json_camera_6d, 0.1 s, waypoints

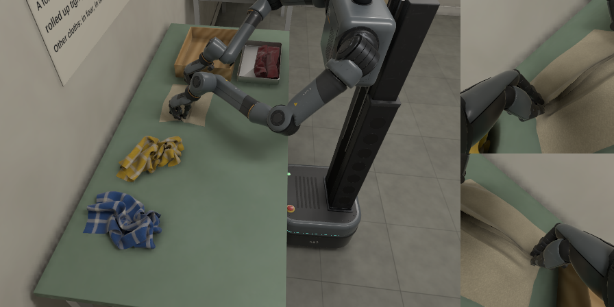R -170 -312 1578, -1 68 73, -99 -12 10, 0, tips 16 40 125, 24 53 126, 6 52 125, -14 42 56. L -205 -160 1436, -2 68 73, 99 13 -9, 0, tips 16 -35 124, 24 -50 125, 6 -53 125, -14 -43 56. Base. Camera 963, 1 -68 -73
{"right": {"position": [-0.170, -0.312, 1.578], "rotation": [-0.154, 0.719, -0.677, -0.988, -0.118, 0.099], "gripper": 0.000, "thumb": [0.016, 0.040, 0.125], "index": [0.024, 0.053, 0.126], "middle": [0.006, 0.052, 0.125], "ring": [-0.014, 0.042, 0.056]}, "left": {"position": [-0.205, -0.160, 1.436], "rotation": [0.155, -0.723, 0.674, 0.988, 0.126, -0.091], "gripper": 0.000, "thumb": [0.016, -0.035, 0.124], "index": [0.024, -0.050, 0.125], "middle": [0.006, -0.053, 0.125], "ring": [-0.014, -0.043, 0.056]}, "base": [0.000, 0.000, 0.000]}

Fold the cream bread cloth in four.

{"right": {"position": [-0.170, -0.318, 1.573], "rotation": [-0.155, 0.721, -0.676, -0.988, -0.118, 0.101], "gripper": 0.000, "thumb": [0.018, 0.059, 0.118], "index": [0.023, 0.043, 0.123], "middle": [0.006, 0.045, 0.122], "ring": [-0.013, 0.043, 0.056]}, "left": {"position": [-0.205, -0.165, 1.430], "rotation": [0.144, -0.725, 0.673, 0.990, 0.116, -0.086], "gripper": 0.000, "thumb": [0.018, -0.051, 0.119], "index": [0.023, -0.042, 0.122], "middle": [0.006, -0.047, 0.121], "ring": [-0.013, -0.043, 0.056]}, "base": [0.000, 0.000, 0.000]}
